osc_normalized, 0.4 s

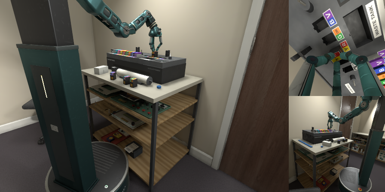R 597 -229 990, 1 -2 -100, -16 99 -2, 18, tips 0 -16 153, 16 9 153, -16 9 153. Base. Camera -582 -636 1107, 85 35 -38, 39 -92 2

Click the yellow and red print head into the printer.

[0.009, -0.004, -0.007, 0.013, 0.004, 0.000, 1.00, 0.000, 0.023, -0.021, -0.034, -0.019, -0.031, 0.038, -0.018, -0.030, 0.000, 0.000, 0.000]
